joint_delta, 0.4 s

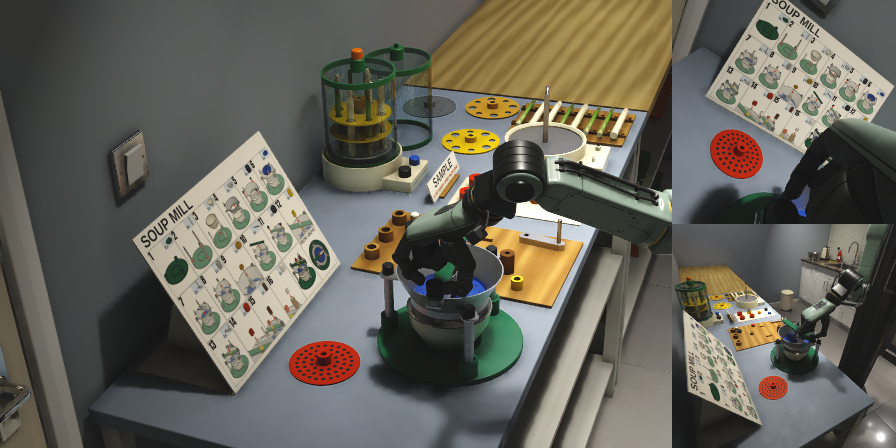R joints -36 4 113 -25 -86 36, 525 231 170, 2 -1 -100, 99 -10 3, 18, tips 22 30 129, 23 81 131, 8 53 82, -14 49 73. Torso joints 826. Base. Camera -66 1457 1059, 46 -74 -49, -87 -50 -6

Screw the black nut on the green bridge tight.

R593480523717579185499t500501500i500500500m500499506r500500506 B500500500
